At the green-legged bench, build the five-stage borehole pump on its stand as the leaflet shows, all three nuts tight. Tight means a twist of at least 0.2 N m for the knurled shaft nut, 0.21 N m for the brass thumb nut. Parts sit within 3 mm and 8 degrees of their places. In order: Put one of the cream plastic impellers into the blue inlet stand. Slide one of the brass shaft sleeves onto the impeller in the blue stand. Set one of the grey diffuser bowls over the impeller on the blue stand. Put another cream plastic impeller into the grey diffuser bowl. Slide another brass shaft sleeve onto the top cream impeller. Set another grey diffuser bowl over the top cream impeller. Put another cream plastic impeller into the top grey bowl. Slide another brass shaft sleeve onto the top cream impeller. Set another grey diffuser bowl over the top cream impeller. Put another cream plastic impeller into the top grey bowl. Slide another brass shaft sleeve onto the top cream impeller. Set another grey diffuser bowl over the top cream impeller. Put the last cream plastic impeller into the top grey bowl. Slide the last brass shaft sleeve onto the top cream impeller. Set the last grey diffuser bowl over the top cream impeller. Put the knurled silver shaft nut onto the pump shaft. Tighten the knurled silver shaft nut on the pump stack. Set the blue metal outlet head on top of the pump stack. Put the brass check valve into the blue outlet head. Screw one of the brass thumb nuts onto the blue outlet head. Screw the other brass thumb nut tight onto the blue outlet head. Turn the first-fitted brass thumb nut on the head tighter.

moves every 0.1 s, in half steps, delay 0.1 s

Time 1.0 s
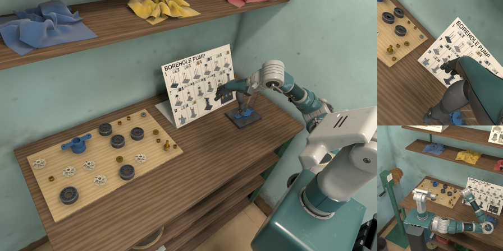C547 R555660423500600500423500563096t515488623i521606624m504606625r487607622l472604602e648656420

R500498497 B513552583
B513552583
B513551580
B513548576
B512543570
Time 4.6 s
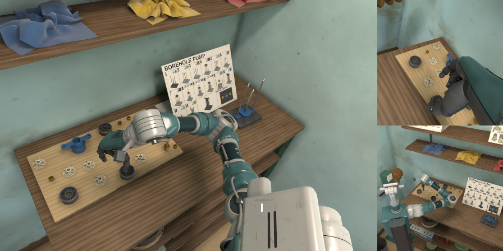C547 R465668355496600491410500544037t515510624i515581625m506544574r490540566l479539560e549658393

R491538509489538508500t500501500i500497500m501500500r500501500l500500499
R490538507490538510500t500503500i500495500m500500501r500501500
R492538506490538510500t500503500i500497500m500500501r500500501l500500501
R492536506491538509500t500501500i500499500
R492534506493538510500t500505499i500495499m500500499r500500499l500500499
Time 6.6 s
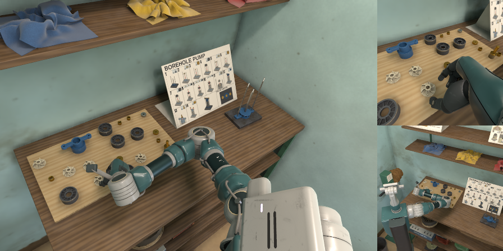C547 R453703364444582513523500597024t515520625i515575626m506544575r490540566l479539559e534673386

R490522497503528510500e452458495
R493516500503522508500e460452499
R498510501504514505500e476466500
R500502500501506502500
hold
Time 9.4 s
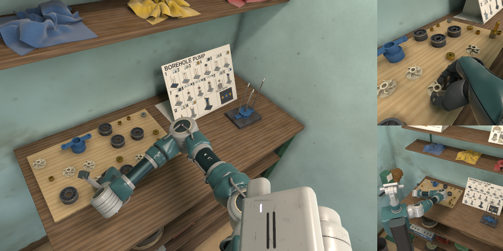C547 R445717370443577529545500589015t515526625i515568626m506544575r490540566l479539559e520661384

Rt500504499i500495499m500500499
Rt500508498i501491497m500500497r500500498l500500498
Rt501513496i502487495r500500497
Rm500500497l501500497
Rm500500497r500500497
Rm500500497r500500497l501501498
Rt501513497m500500497l500500498
Rm500500497r500500497l500500498
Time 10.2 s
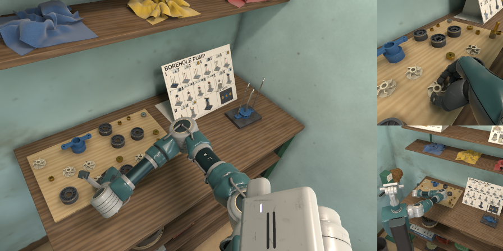C547 R445717370443577529545500589015t515526625i516567626m506544569r490540561l479540556e520661384

hold
R503496498m500500497r500501497l500501498
R504480499e505484506
R511462505m500500497r500501498l500501498e510474510
R535454521501504502500
R564456540500508500500
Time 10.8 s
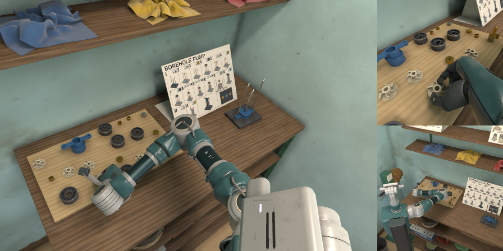C547 R447713371443577529545500589015t515526625i516567626m507544564r490541557l479541552e521659385

R581458555500512500500m500501499r499501499l500501499
R587460558500512500500
R588464557500512500500
R588464557500512500500r500501499
R588462557500512500500
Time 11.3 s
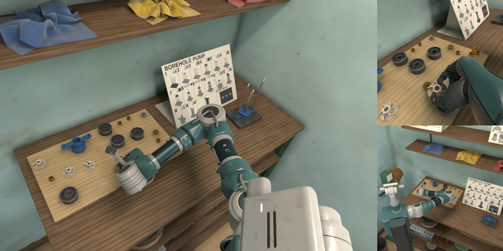C547 R468703385446577534553501585015t515526625i516567626m506545563r490542556l478542551e541652393

R587462558502512499500
R587462558502512499500
R587462558501512502500
R588462557501512502500
R589462559502512499500
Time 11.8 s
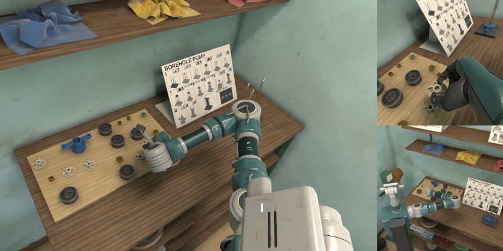C547 R490693401449576539562501579015t515526625i516567626m506545563r490543556l478542551e568645394

R588462557502512499500e608484472
R588464557500512500500
R588464557500512500500
R589462559500512500500
R588462557502512499500
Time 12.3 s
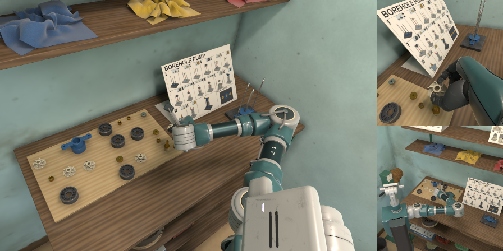C547 R513684416454577545570500572015t515526625i516567626m506545563r490543556l478542551e595640386

R588462557502512499500e577492449
R587462558500512500500e571494448
R587462558500512500500e561500451
R587462558500512500500
R585462557500512500500
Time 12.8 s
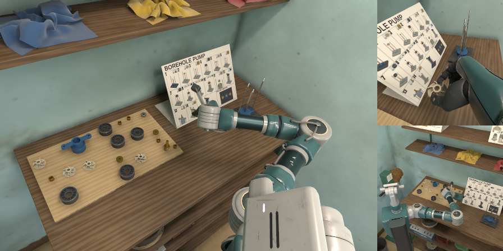C547 R536675431459577549577500564015t515526625i516567626m506545563r490543556l478542551e614638373

R585464557503512500500
R585464557503512500500e530496466
R585462557502512499500e526502471
R585462557500512500500e518508480
R585462557500512500500e514514485
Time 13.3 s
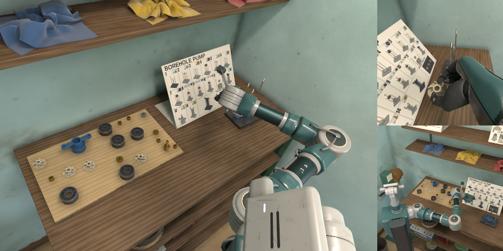C547 R558666447464577553583500556015t515526625i516567626m506545563r490543556l478542551e624637363

R584464558500512500500e507510493
R584464558502512499500
R584466558502512499500
R585474557502510499500
R584482558500510500500e495500506
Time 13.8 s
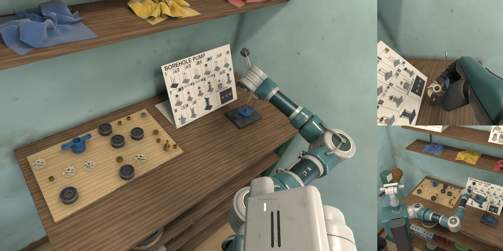C547 R581657462469577556588500547015t515526625i516567626m506545563r490543556l478542551e626637360

R583494556500510500500e491504511
R575504552502508499500e489508515
R559508541502508499500
R540508528
R518504512
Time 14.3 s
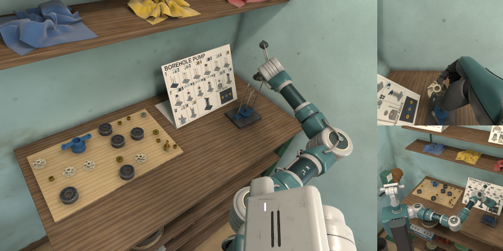C547 R601657476473577558591501541015t515526625i516567626m506545563r490543556l478542551e624638362

R504500502
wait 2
R496500498
hold
R493500497
R492498499
